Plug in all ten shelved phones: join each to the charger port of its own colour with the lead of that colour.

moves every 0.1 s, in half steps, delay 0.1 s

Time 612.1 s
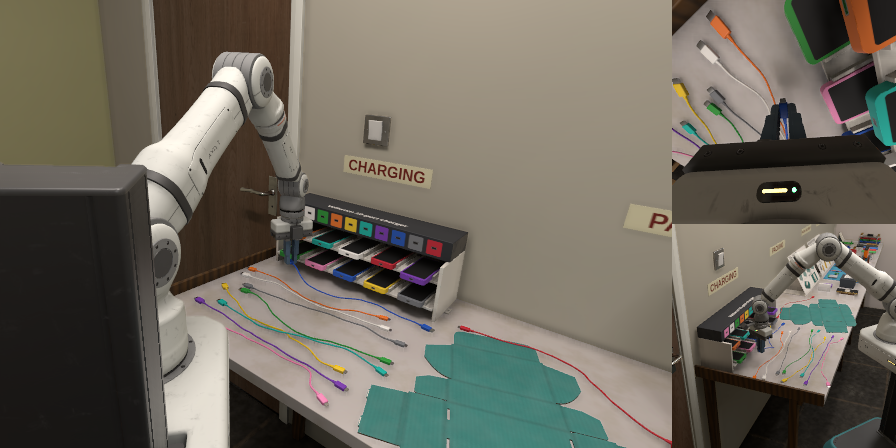C519 R478618510500600501594500533010e457495446

R559490426500586500500
R563496430500586500500
R572506436499584499500
R578516447499578499500
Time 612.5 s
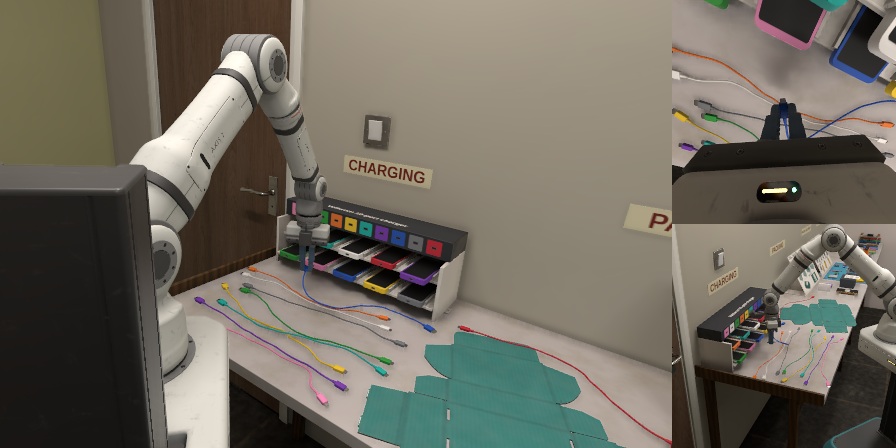C519 R491617495500600501596500472010e464490438

R578528481500560500500
R569534515500542500500
R551528534500524500500
R531514534
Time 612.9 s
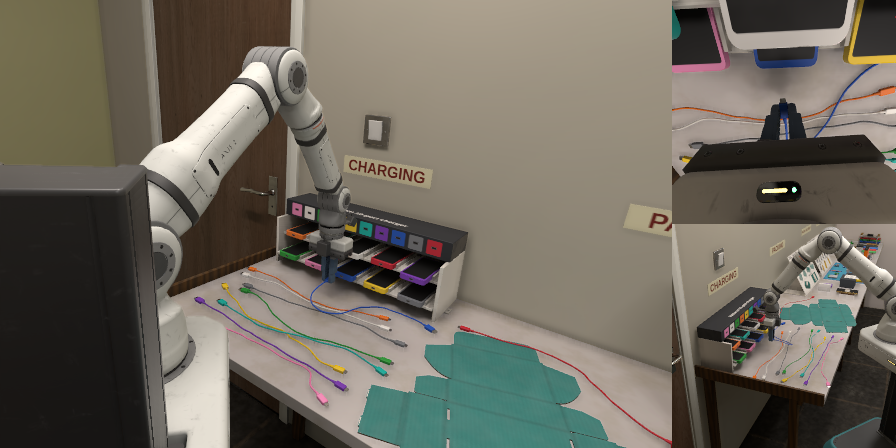C519 R505623496500600500581500442010e473497440

R514502520
hold
hold
R500500500
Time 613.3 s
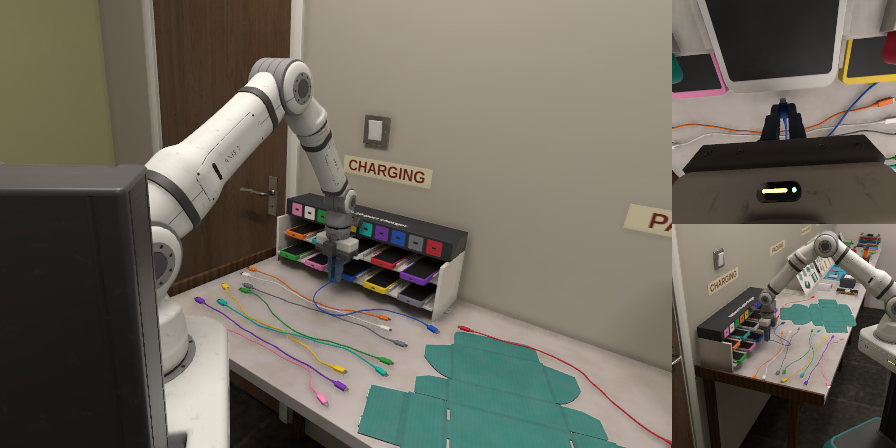C519 R507623498500600501581500441010e474499441

hold
hold
hold
hold
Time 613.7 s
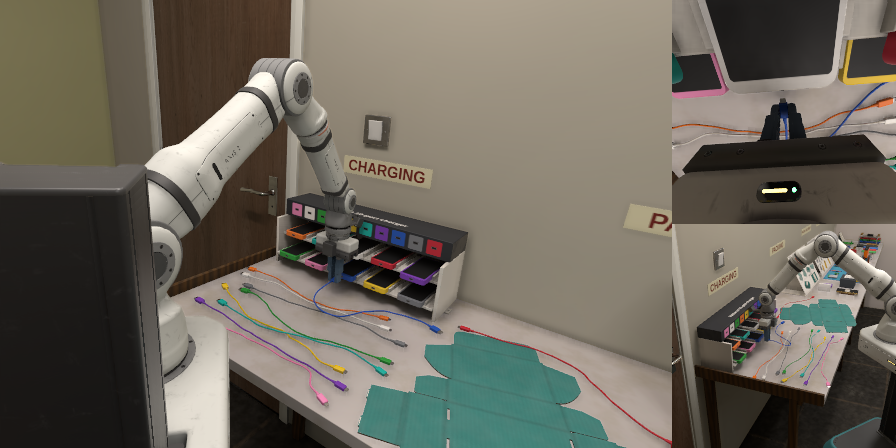C519 R507623498500600501581500441010e474499441

hold
hold
hold
hold
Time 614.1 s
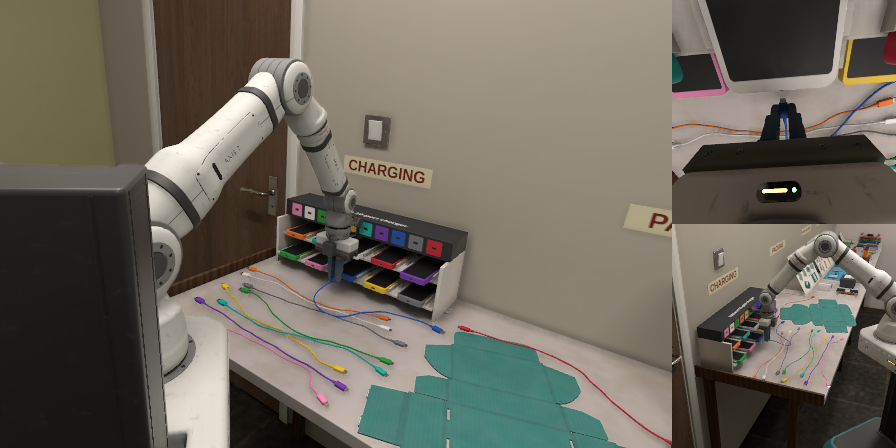C519 R507623498500600501581500441010e474499441

hold
hold
hold
hold
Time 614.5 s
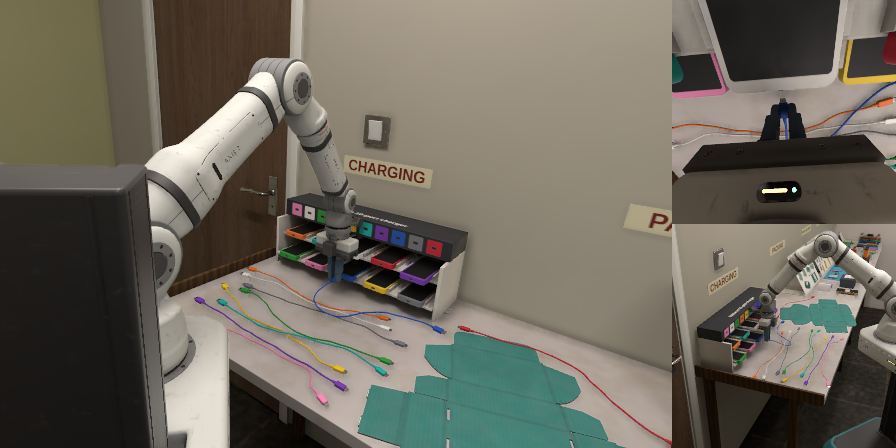C519 R507623498500600501581500441010e474499441

R507500504
R513498510
R513498513
R509500508
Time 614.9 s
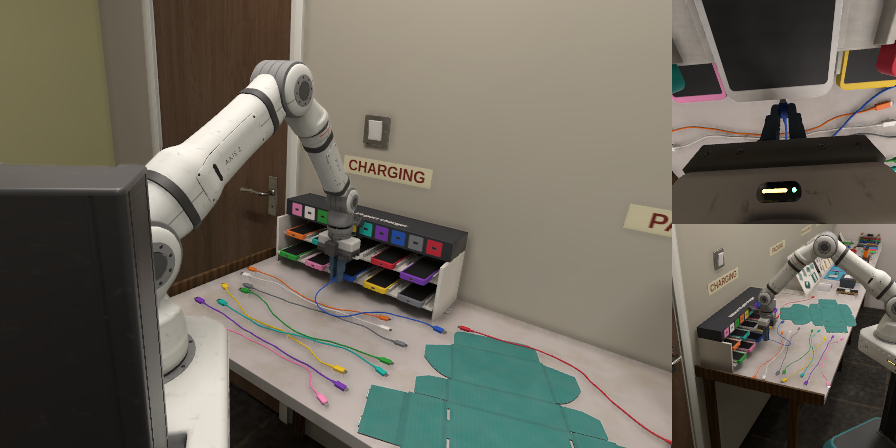C519 R509623500500600501581500441010e474500442

R506500508
R507500510
R510500513
R511498514
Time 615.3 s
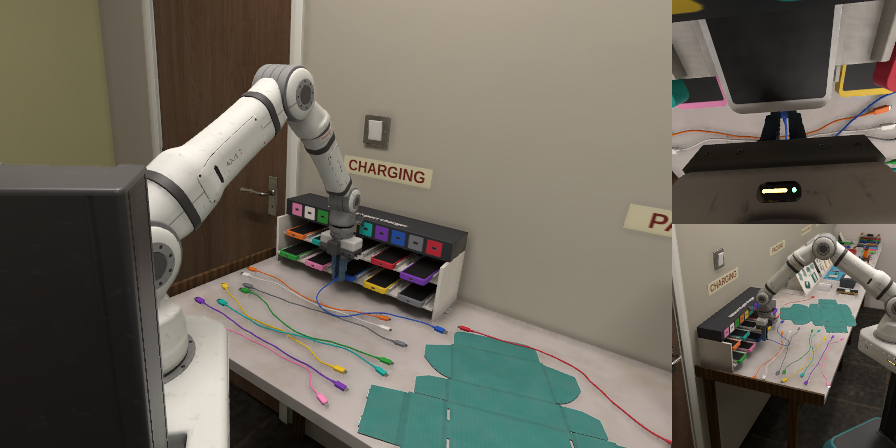C519 R510623501500600500581500441010e475502443

R510498513
hold
hold
hold
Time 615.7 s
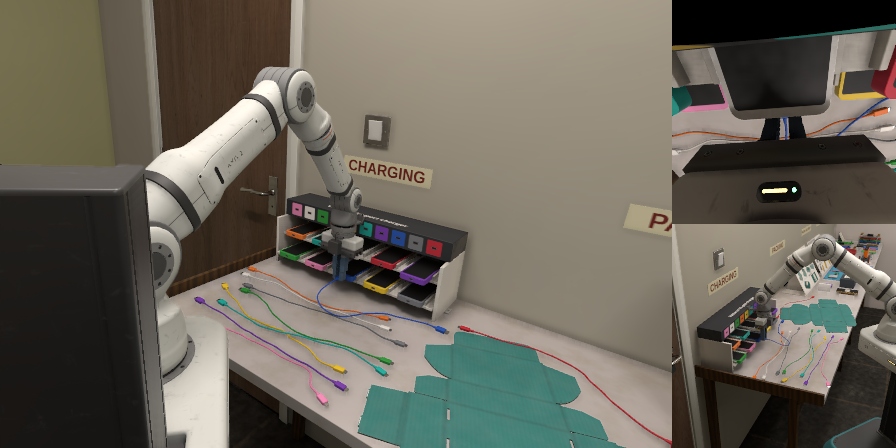C519 R510623502499600500581500441010e475503443

R504498504
R501500501503500497510
R500500500
hold
